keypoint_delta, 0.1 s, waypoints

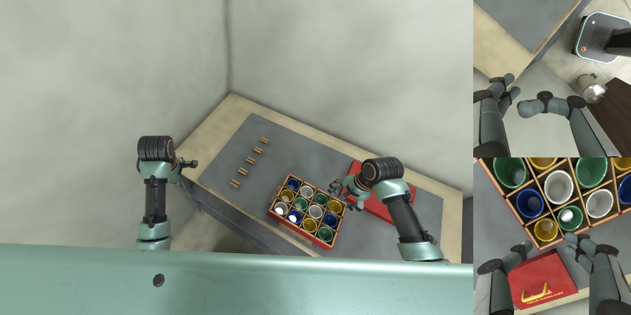R 387 694 245, -1 100 2, -56 -2 83, 49, tips 0 -39 145, 12 27 146, -12 26 147. L -202 640 290, 0 100 7, 14 7 -99, 20, tips 0 -26 98, 12 -66 146, -12 -59 147. Base. Camera 1677, 0 85 52, 100 0 0

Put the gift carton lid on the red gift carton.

R553500515480500504523501496t500512500i500496500m500497500 L500500501499500503500501494t500500500i500500500m500500500 B499500500
